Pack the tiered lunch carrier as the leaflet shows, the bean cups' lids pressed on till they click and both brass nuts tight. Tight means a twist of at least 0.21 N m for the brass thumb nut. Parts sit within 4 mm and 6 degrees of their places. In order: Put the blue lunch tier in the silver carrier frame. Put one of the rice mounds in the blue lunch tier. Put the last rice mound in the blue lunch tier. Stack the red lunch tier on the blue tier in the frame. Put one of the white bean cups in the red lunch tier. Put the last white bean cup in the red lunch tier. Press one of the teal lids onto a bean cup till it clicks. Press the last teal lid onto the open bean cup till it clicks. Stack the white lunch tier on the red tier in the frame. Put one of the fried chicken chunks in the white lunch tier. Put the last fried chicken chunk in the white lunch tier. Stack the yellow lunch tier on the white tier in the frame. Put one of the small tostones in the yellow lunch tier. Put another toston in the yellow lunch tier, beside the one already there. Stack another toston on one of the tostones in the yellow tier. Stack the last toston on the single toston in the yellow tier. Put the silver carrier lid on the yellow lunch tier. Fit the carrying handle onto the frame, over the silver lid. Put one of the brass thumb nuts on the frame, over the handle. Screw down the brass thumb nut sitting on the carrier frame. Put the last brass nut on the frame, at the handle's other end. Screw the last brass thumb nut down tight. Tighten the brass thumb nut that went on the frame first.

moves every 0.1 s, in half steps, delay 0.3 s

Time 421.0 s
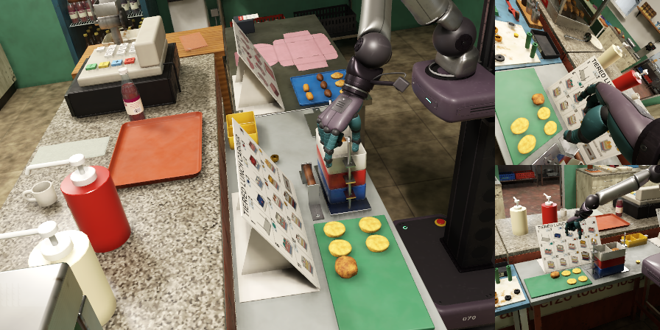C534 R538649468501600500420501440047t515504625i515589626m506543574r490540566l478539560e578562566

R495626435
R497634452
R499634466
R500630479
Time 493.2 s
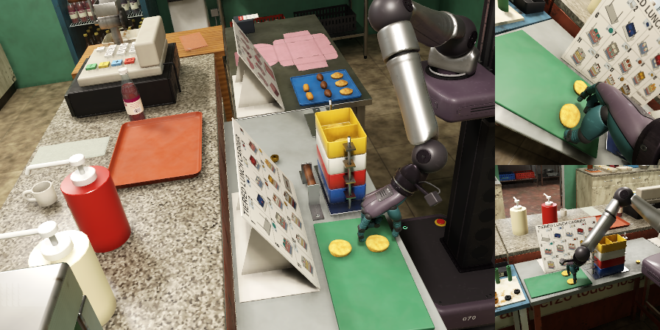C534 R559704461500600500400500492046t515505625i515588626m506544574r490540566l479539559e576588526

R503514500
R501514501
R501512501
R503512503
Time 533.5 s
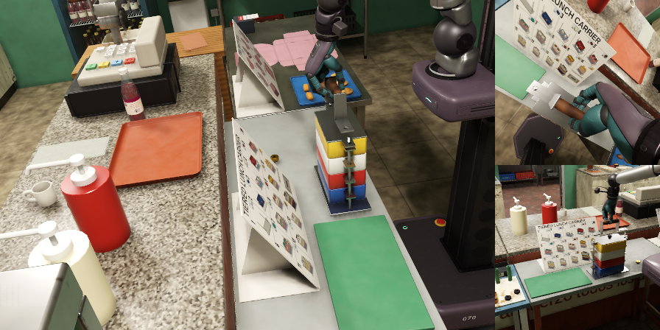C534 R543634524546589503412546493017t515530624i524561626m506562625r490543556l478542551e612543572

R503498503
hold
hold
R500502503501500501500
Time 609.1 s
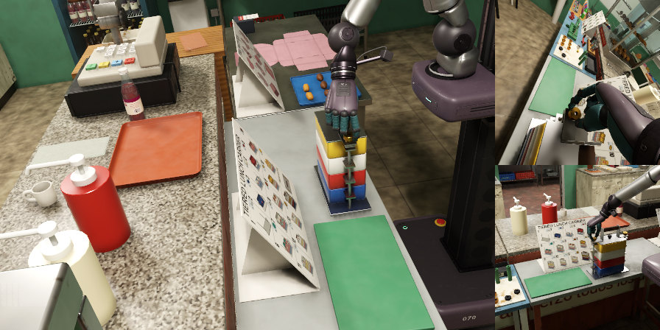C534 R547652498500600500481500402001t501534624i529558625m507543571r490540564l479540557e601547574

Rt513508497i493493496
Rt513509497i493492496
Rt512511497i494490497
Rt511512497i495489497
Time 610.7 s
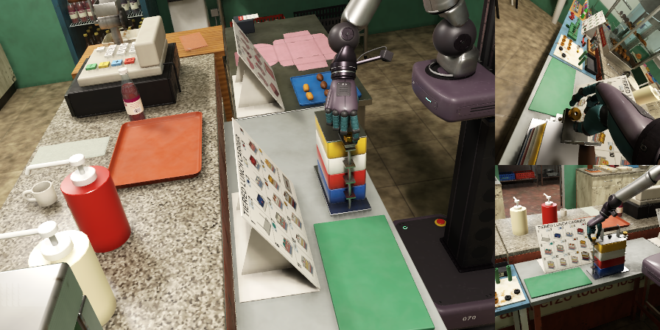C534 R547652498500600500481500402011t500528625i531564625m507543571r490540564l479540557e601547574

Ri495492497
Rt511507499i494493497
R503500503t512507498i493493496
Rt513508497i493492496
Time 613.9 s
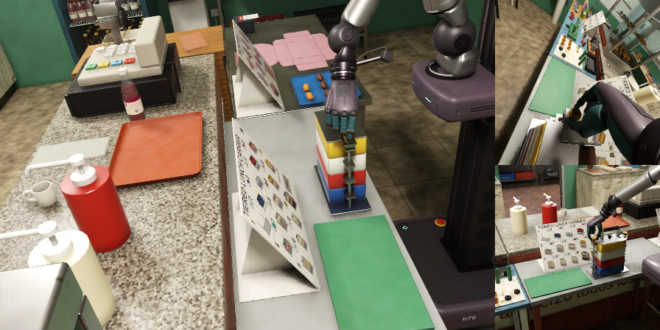C534 R547653498500600500481500402011t516528624i516564625m507543571r490540564l479540557e601547574

Rt485503500i513497500
Rt483507500i515493500
Rt489509500i511492500
Rt498510500i502491499
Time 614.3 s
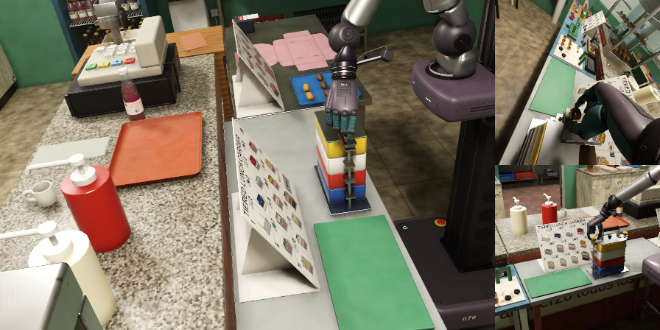C534 R548652498500600500481500402018t514523624i517569625m507543571r490540564l479540557e601547574

Rt506512499i495489497
Rt510512498i492488496
Rt511507500i495492498
Rt510506500i495493498
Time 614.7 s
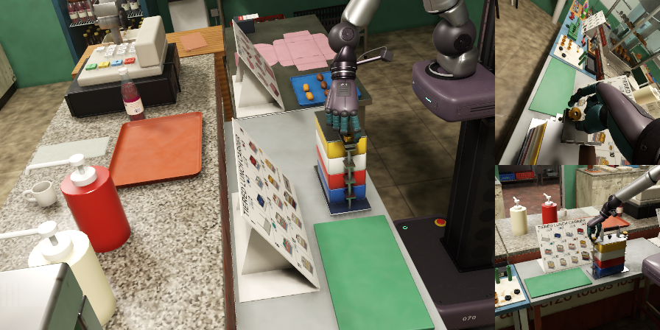C534 R547652498500600500481500402005t499531624i532560625m507543571r490540564l479540557e601547574

Rt511506499i495493497
Rt512507498i494493496
Rt513508497i493493496
Rt513509497i493492496
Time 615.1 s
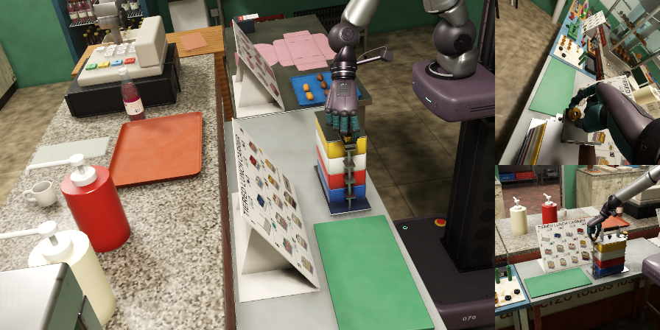C534 R547652498500600500481500402002t502533625i529558625m507543571r490540564l479540557e601547574

Rt512510497i493491497
Rt511511497i495490497
Rt510512496
Rt504498500i497502500
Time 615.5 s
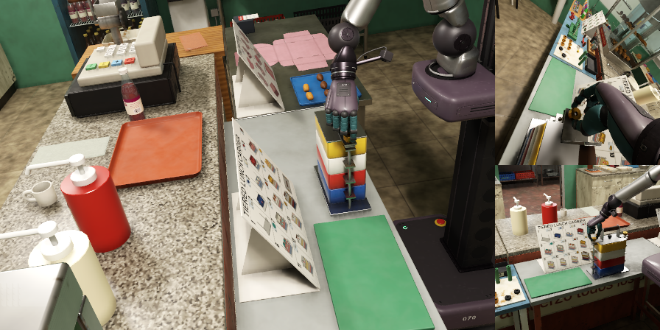C534 R547652498500600500481500402009t508529624i522562625m507543571r490540564l479540557e601547574

Rt502495500i498505500
Rt500494500
Rt495496500i504503500
Rt488500500i511499500
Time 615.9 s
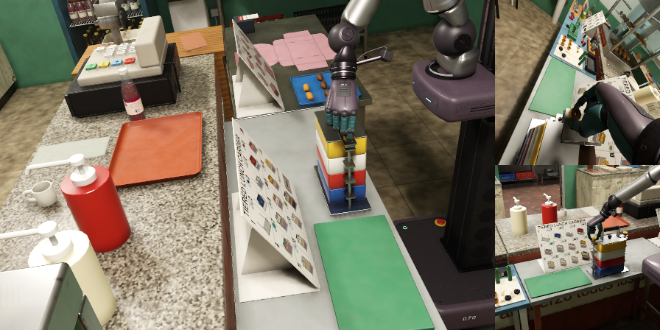C534 R547652498500600500481500402011t516528624i516565625m507543571r490540564l479540557e601547574

Rt484506500i516495500
Rt485509500i514492500
Rt494510499i506491499
Rt503511499i497489498
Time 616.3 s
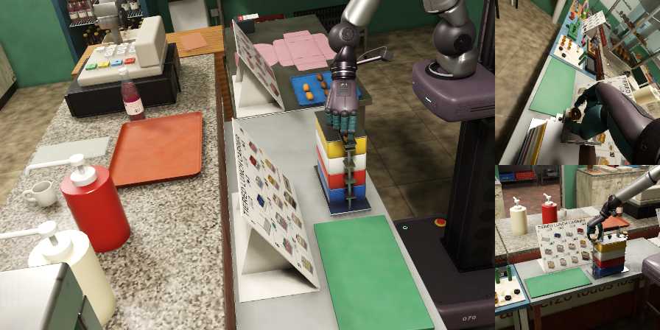C534 R547652498500600500481500402019t511523624i520569625m507543571r490540564l479540557e601547574

Rt510512499i493488497
Rt511507500i493491497
hold
R501500501t511507499i494492497
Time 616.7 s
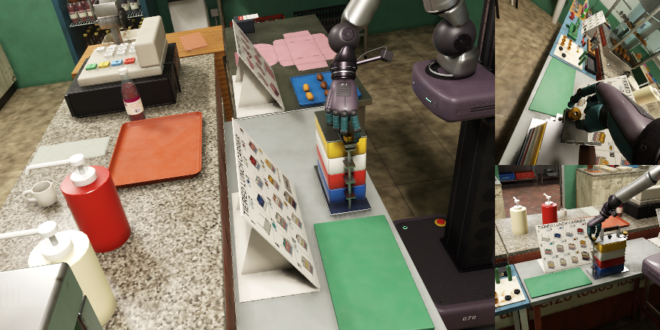C534 R547652498500600500481500402002t499534624i531558625m507543571r490540564l479540557e601547574

Rt512507498i494493496
Rt513507497i494493496
Rt513509497i493492496
Rt513510497i493491497
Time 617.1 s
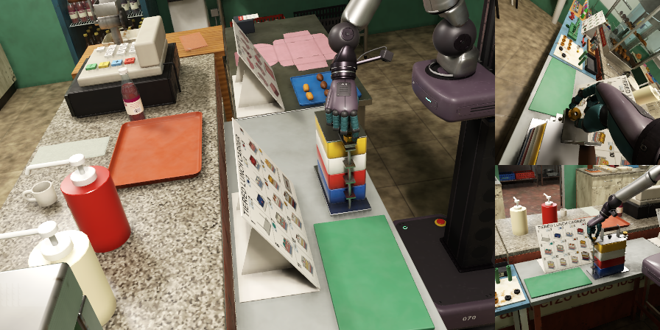C534 R547652498500600500481500402003t502533624i528559625m507543571r490540564l479540557e601547574

Rt512511497i494490497
hold
Rt505499500i498501500
Rt503497500i499504500
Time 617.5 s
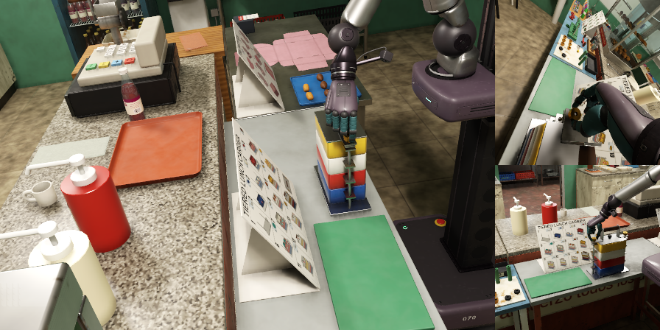C534 R547653498500600500481500402010t509528624i520563625m507543571r490540564l479540557e601547574

Rt502495500i499505500
Rt498496500i501504500
Rt491499500i508501500
Rt484504500i514496500
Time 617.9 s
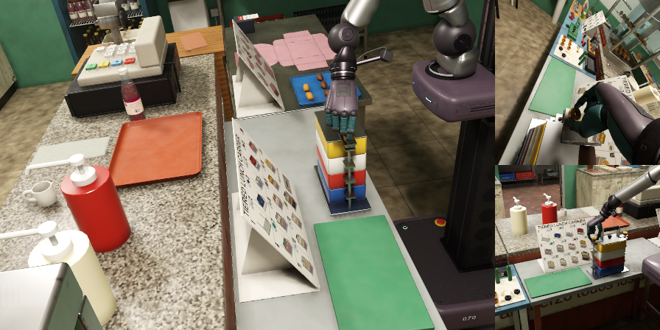C534 R547653498500600500481500402014t517526624i516566625m507543571r490540564l479540557e601547574

Rt483508500i515492500
Rt490509499i509492499
Rt500510499i501491498
Rt508512499i494488497
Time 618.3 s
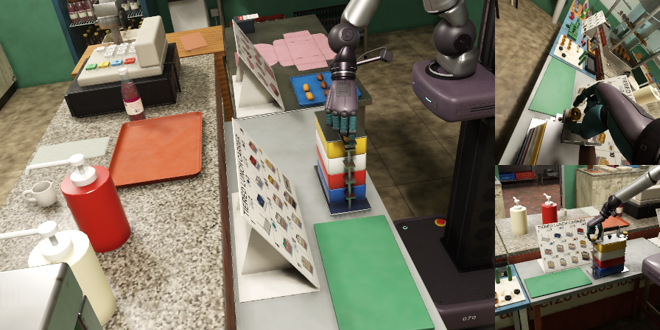C534 R547653498500600500481500402017t508524625i523568625m507543571r490540564l479540557e601547574

Rt510512499i493488497
Rt510507500i494492498
Rt511507499
Ri494493497
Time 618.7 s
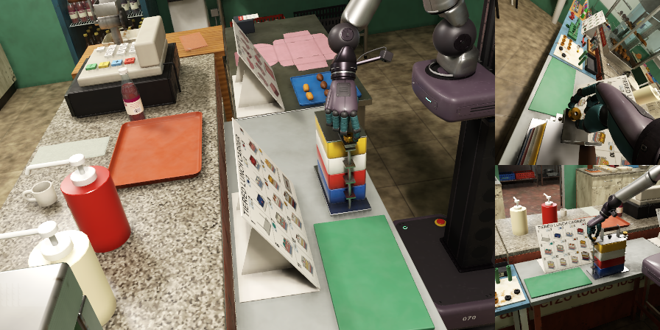C534 R547653498500600500481500402002t500534624i530558624m507543571r490540564l479540557e601547574

Rt512507498i493493496
Rt513508497i492493496
Rt514509497i493492496
Rt513511496i494490496
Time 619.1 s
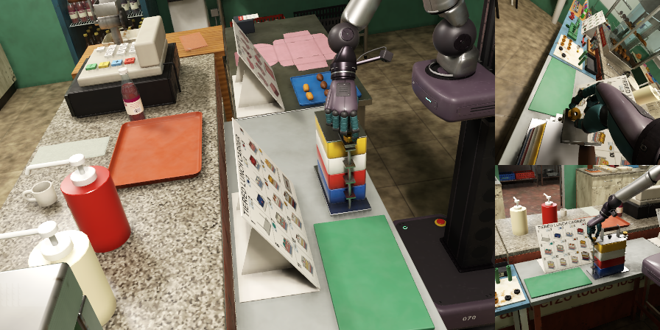C534 R547652498500600500481500402004t503532624i528559625m507543571r490540564l479540557e601547574

Rt511512497i496489497
Rt509513496
Rt503498500i498502500
Rt502495500i499505500
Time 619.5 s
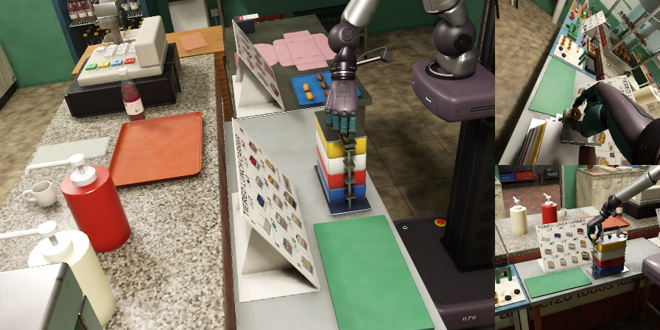C534 R547653498500600500481500402011t511528624i519563625m507543571r490540564l479540557e600547574

Rt499495500
Rt493497500i505503500
Rt486501500i512499500
Rt483506500i516494500
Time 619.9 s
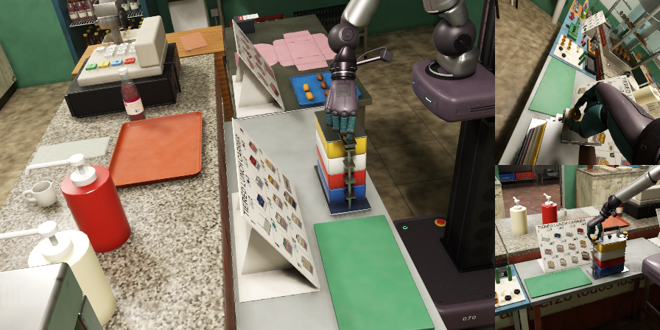C534 R547653498500600500481500402014t517526624i515566625m507543571r490540564l479540557e601547574

Rt487509500i512492500
Rt496510500i504491499
Rt505512499i496489498
Rt510513498i493487496
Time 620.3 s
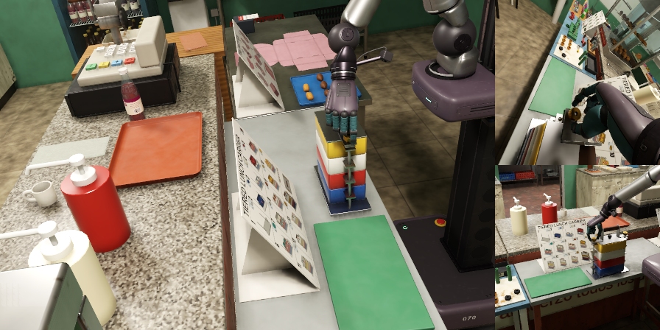C534 R547653498500600500481500402016t504525624i527567625m507543571r490540564l479540557e601547574

Rt511507499i494491497
Rt511507499
Rt511507499i494492497
Rt511507498i493493496
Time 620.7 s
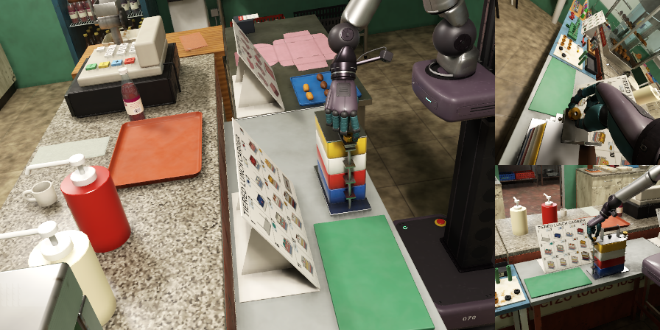C534 R547653498500600500481500402002t500534624i530558625m507543571r490540564l479540557e601547574

Rt513508498i493493496
Rt513509497i493492496
Rt513510497i494491497
Rt512512496i494490496
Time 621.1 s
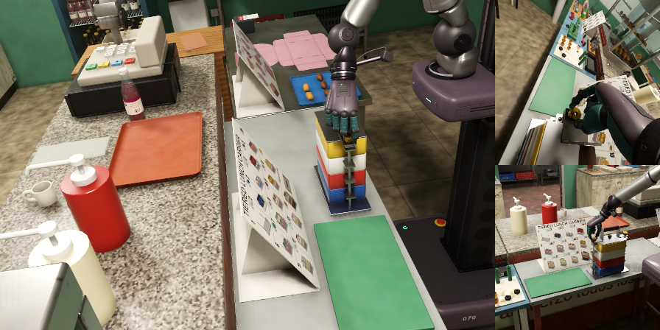C534 R547653498500600500481500402005t503531624i527560625m507543571r490540564l479540557e601547574

hold
Rt504499500i497501500
Rt502496500i499504500
R503498503t501495500i499505500
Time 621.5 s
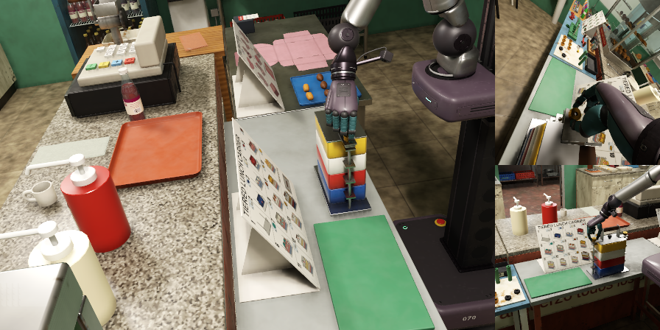C534 R547653498500600500481500402011t513528624i518564625m507543571r490540564l479540557e601547574

Rt497496500i503504500
Rt489500500i509500500
Rt484505500i515495500
Rt484508500i514492500
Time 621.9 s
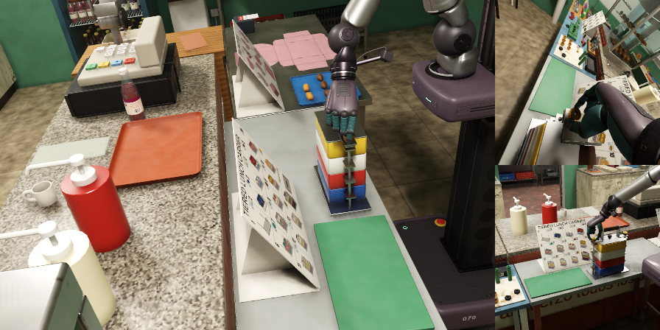C534 R547653498500600500481500402016t517524624i515568625m507543571r490540564l479540557e601547574

Rt492509500i508492500
Rt502510499i499490498
Rt509512499i493488497
Rt510511498i493488496
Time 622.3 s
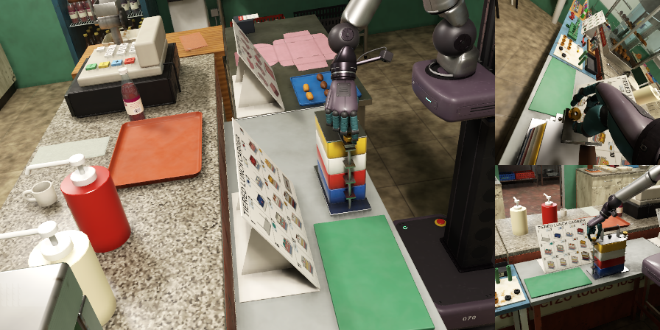C534 R547653498500600500481500402012t501527625i530565625m507543571r490540564l479540557e601547574

Rt510507500i494492498
Rt511507499
Rt512507499i494493497
Rt512507498i493492496
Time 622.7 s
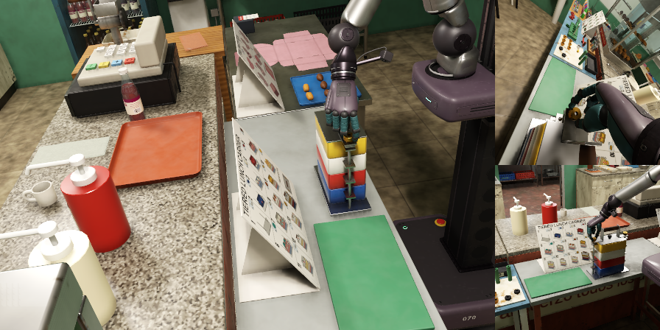C534 R547653498500600500481500402002t501534624i529558625m507543571r490540564l479540557e601547574

Rt513508497i493492496
Rt513510497i493491496
Rt512511496i494490496
Rt511512496
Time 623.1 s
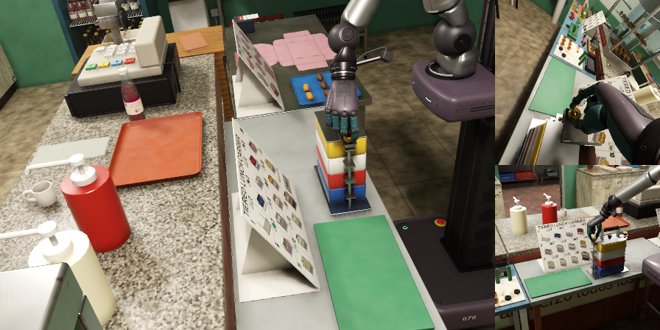C534 R547653498500600500481500402006t504531624i526561625m507543571r490540564l479540557e601547574

hold
Rt503497500i498503500
Rt501494500i498505500
Rt498495500i500505500
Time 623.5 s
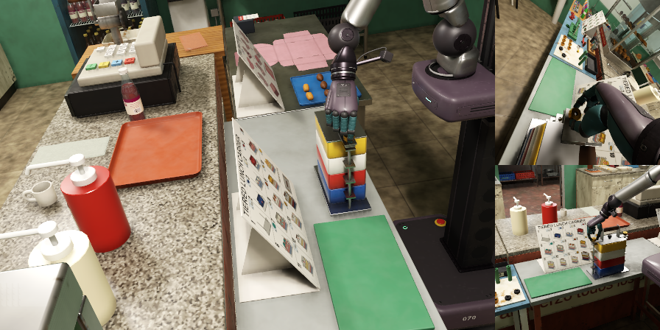C534 R547653498500600500481500402011t514528624i517564625m507543571r490540564l479540557e600547574

Rt492497500i507502500
Rt485503500i513498500
Rt483507500i515493500
Rt489509500i511492500
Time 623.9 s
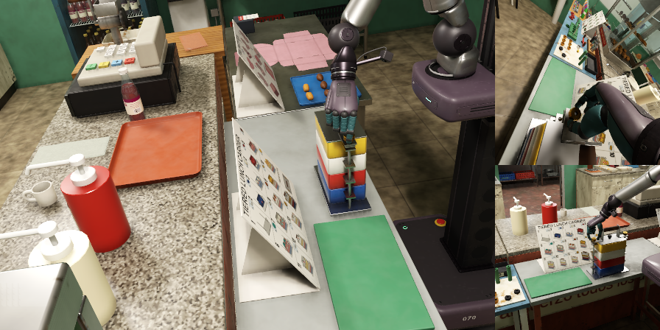C534 R547653498500600500481500402017t517523624i515568625m507543571r490540564l479540557e601547574

Rt498510500i502491499
Rt507512499i496489497
Rt510512498i493487496
Rt511507500i494491498
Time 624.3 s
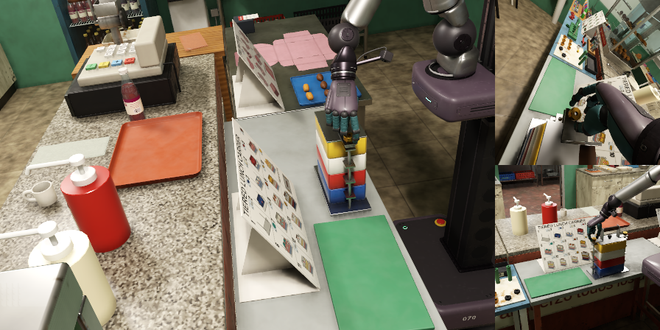C534 R547653498500600500481500402010t499528624i531563625m507543571r490540564l479540557e601547574

Rt510507499i494492497
Rt511507499i494492497
Rt512507498i494493496
Rt513508497i493492496
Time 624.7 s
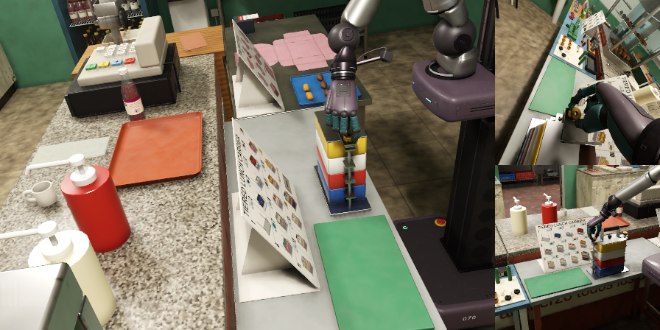C534 R547653498500600500481500402002t501534624i530558625m507543571r490540564l479540557e601547574

Rt513509497i492492496
Rt513510497i493491497
Ri495489497
Rt509513496
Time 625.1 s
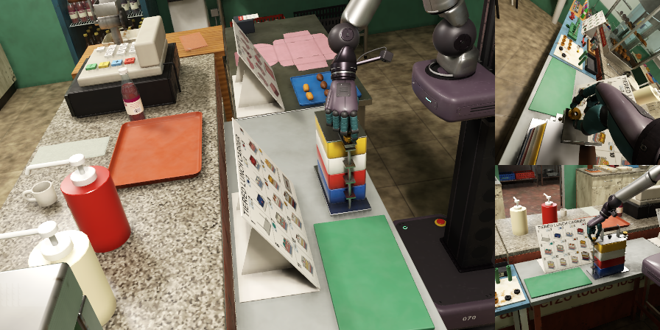C534 R547653498500600500481500402007t506530624i525561625m507543571r490540564l479540557e601547574

Rt504498500i498502500
Rt502495500i498504500
Rt501495500i499505500
Rt495496500i504503500
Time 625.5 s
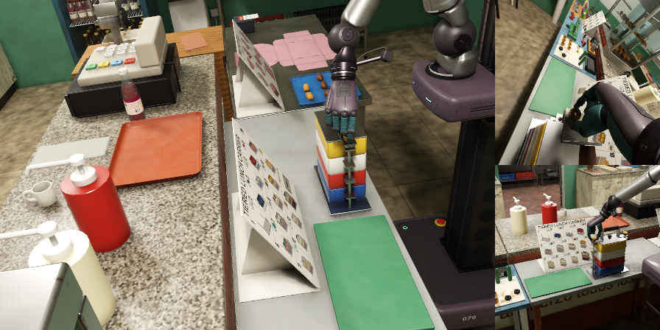C534 R547653498500600500481500402011t515528624i516564626m507543571r490540564l479540557e601547574

Rt488500500i511499500
Rt483505500i515494500
Rt485508499i513492499
Rt494510500i506492499
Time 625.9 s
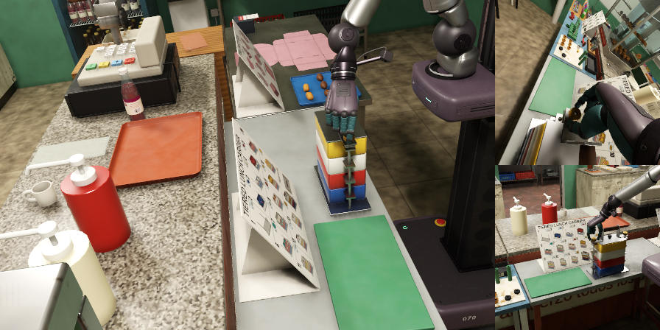C534 R547653498500600500481500402018t516523624i516569626m507543571r490540564l479540557e601547574

Rt504511500i498490498
Rt510513499i493488497
Rt511508499
Rt510507499i494492497
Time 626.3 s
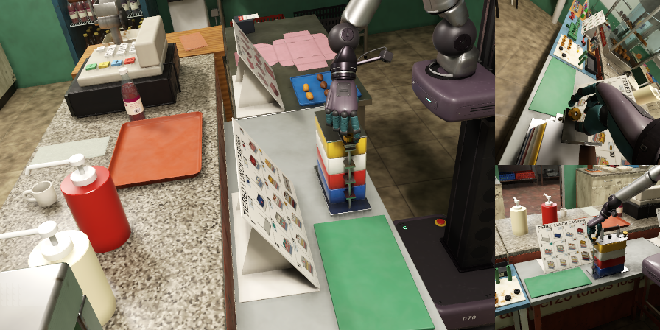C534 R547653498500600500481500402008t498530624i532561625m507543571r490540564l479540557e601547574

Rt510507499i494492497
Rt511507498i493492496
Rt512508498i493493496
Rt513509497i493492496
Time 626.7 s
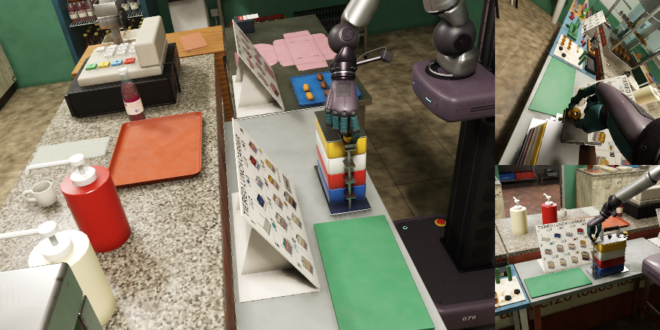C534 R547653498500600500481500402002t502533624i529558625m507543571r490540564l479540557e601547574

Rt513510497i493491497
Rt512511496
Rt511512496i497489496
Rt504499500i497501500
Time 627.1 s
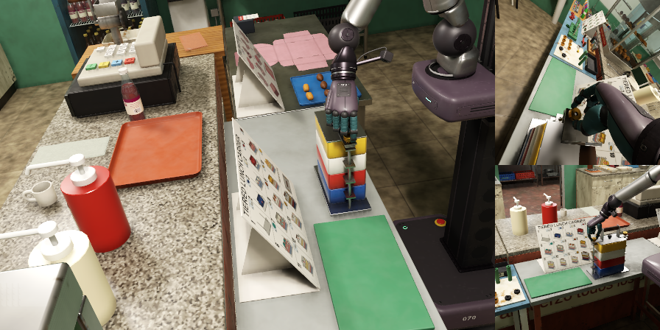C534 R547653498500600500481500402008t507529624i523562625m507543571r490540564l479540557e601547574

Rt502496500i498503500
Rt501495500i499505500
Rt498496500i501504500
Rt491499500i508501500
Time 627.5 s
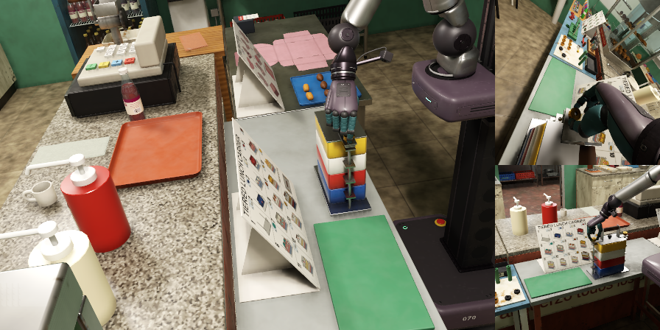C534 R547653498500600500481500402011t516528624i516565625m507543571r490540564l479540557e601547574

Rt484504500i514496500
Rt483508500i515492500
Rt490509500i509492499
Rt500510499i500491498
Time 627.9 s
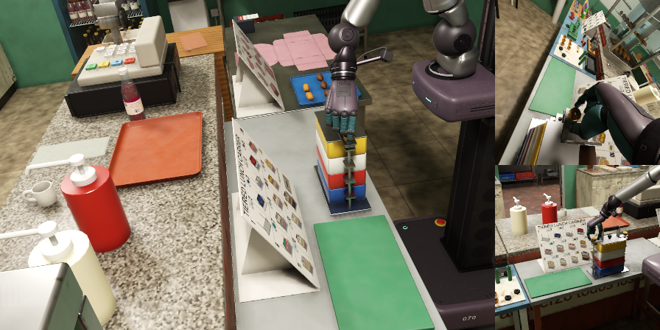C534 R547653498500600500481500402019t514523624i518569625m507543571r490540564l479540557e601547574

Rt508512499i494488497
Rt510512499i493488497
Rt511507500i495492498
Rt511507499i495492497
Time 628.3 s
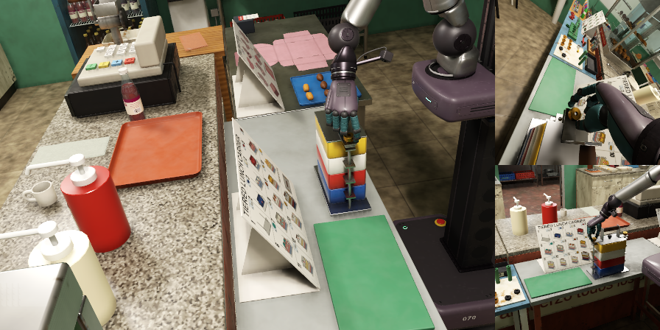C534 R547653498500600500481500402004t498532624i531560625m507543571r490540564l479540557e601547574

R503500503t512507498i494492496
Rt512507498i493493496
Rt513508497i493492496
Rt513509497i493491496
